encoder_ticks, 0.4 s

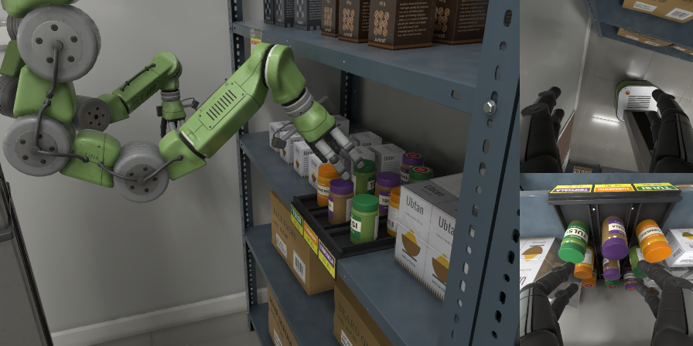R joints 13 -22 72 79 39 -116 -51, 563 -309 158, 56 -13 -82, 22 97 0, 90, tips 18 -53 147, 18 53 147, -18 53 147, -18 -53 147. L joints 24 -30 82 60 58 -146 124, 417 346 37, 0 0 -100, 0 -100 0, 126, tips 18 74 147, 18 -74 147, -18 -74 147, -18 74 147. Torso joints 750. Base. Camera 8 -985 496, 44 81 -39, 87 -49 -4
2197,1798,2872,2953,2491,724,1464,90,18,-53,147,18,53,147,-18,53,147,-18,-53,147,2322,1702,2979,2735,2713,388,3463,126,18,74,147,18,-74,147,-18,-74,147,-18,74,147,750,0,0,2048

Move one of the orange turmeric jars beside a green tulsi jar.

2180,1811,2850,2951,2423,762,1506,85,18,-48,147,18,49,147,-18,49,147,-18,-49,147,2321,1703,2978,2734,2713,388,3463,126,18,74,147,18,-74,147,-18,-74,147,-18,74,147,750,0,0,2048
